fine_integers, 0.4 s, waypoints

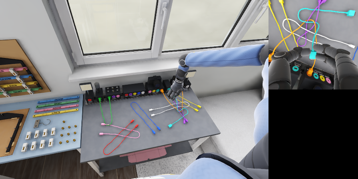R 689 -505 98, -9 1 -100, -33 94 4, 9, tips 0 -18 158, 15 8 160, -15 17 160. Base. Head -16 49. Camera 132 37 962, 63 -21 -75, -28 -96 3
68910,-50502,9839,5103,-30152,-342,857,0,-1850,15838,1517,804,15967,-1517,1711,15969,0,0,0,-2839,8511

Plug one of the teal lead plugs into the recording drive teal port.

74053,-52826,7240,-752,-30510,-842,0,0,233,14507,1517,-824,14934,-1517,-45,15044,5,1,7,-2837,8509
